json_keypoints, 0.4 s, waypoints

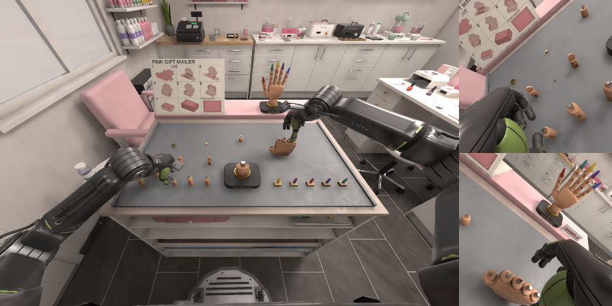R 607 -262 140, 0 0 -100, 100 -1 0, 69, tips 15 5 125, 24 88 126, 6 88 125, -10 40 66, -21 39 60. L 445 212 69, 0 0 -100, -100 2 0, 11, tips 17 -28 107, 18 -65 108, 6 -43 74, -10 -40 66, -21 -39 59. Base. Head -1 46. Camera 104 -1 543, 70 -1 -72, -2 -100 0
{"right": {"points": [607.8, -261.8, 259.7, 562.9, -261.3, 139.9, 651.7, -262.4, 139.6], "thumb": [15.1, 4.7, 124.7], "index": [24.0, 88.5, 125.6], "middle": [6.1, 88.5, 125.3], "ring": [-9.5, 39.7, 66.1], "little": [-20.9, 39.2, 59.8]}, "left": {"points": [445.0, 211.8, 188.8, 430.0, 212.2, 68.7, 460.5, 211.6, 68.8], "thumb": [17.1, -28.5, 106.7], "index": [17.5, -64.6, 107.7], "middle": [6.1, -43.4, 74.3], "ring": [-9.8, -40.2, 65.9], "little": [-20.9, -39.5, 59.2]}, "base": [0.0, 0.0, 0.000], "head": [-0.016, 0.799]}

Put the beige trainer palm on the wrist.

{"right": {"points": [608.9, -261.5, 226.3, 577.1, -261.6, 106.4, 639.4, -262.4, 106.1], "thumb": [15.2, 18.7, 124.7], "index": [24.0, 73.0, 125.7], "middle": [6.1, 71.8, 125.4], "ring": [-9.6, 39.7, 66.1], "little": [-21.3, 39.6, 59.1]}, "left": {"points": [445.2, 211.9, 188.7, 430.0, 212.3, 68.7, 460.6, 211.6, 68.7], "thumb": [17.1, -28.3, 106.2], "index": [17.3, -64.1, 107.2], "middle": [6.5, -43.5, 74.3], "ring": [-9.9, -39.5, 66.1], "little": [-20.7, -39.5, 59.3]}, "base": [0.1, -0.1, 0.000], "head": [-0.019, 0.799]}
